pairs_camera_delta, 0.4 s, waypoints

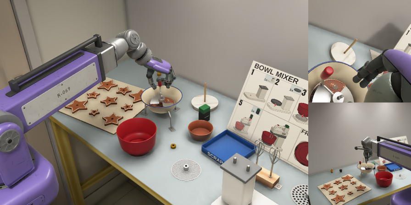R 28 -66 1297, 6 83 55, 97 -17 15, 34, tips 15 21 122, 24 70 123, 6 70 123, -9 31 77, -18 32 69. Base. Camera 1683, -5 -83 -56

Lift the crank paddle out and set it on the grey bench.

position x=-1 y=+18 z=+20 rotation rx=+0.4 ry=+3.4 rz=+2.5 grip=-1 thumb thumb_x=+0 thumb_y=+3 thumb_z=+0 index index_x=+0 index_y=+1 index_z=+0 middle middle_x=+0 middle_y=+1 middle_z=+1 ring ring_x=+0 ring_y=+0 ring_z=-1 little little_x=+0 little_y=+1 little_z=+2 | base forward=+0 left=+0 turn_left=+0.0
